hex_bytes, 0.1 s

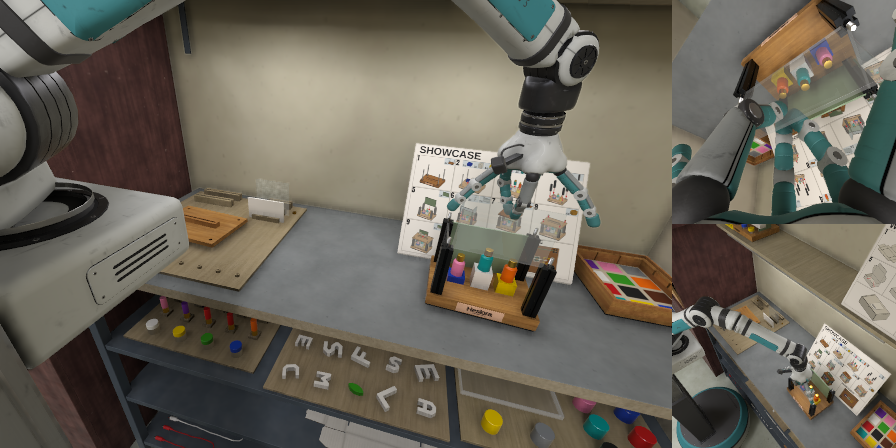R 350 227 533, 12 99 10, 32 -14 94, 0, tips 0 -8 147, 112 -36 130, 6 6 147, -4 6 150, -110 -36 131. Base. Camera 486, 3 46 89, 100 -6 0

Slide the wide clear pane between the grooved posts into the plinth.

7FB7F7814800800800DC3800800800800800800800800800800800800800800800800800800
